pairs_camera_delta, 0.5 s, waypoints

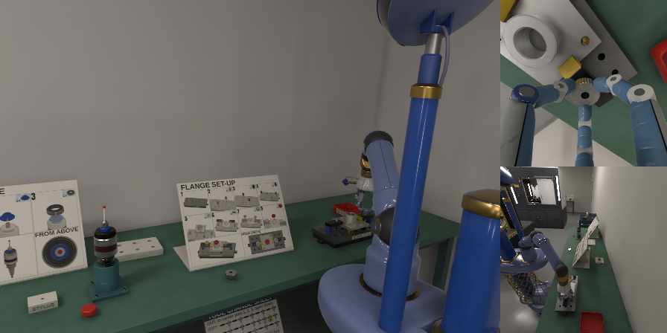R 493 186 1622, -4 97 25, 66 -16 74, 28, tips 0 -19 145, 19 11 146, -20 14 145. Base. Camera 641, 5 -97 -23

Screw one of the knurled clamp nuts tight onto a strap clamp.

position x=+0 y=+2 z=+2 rotation rx=-3.3 ry=+56.8 rz=+14.6 grip=-15 thumb thumb_x=+1 thumb_y=+29 thumb_z=-17 index index_x=-37 index_y=-19 index_z=-27 middle middle_x=+36 middle_y=-25 middle_z=-30 | base forward=+0 left=+0 turn_left=+0.0
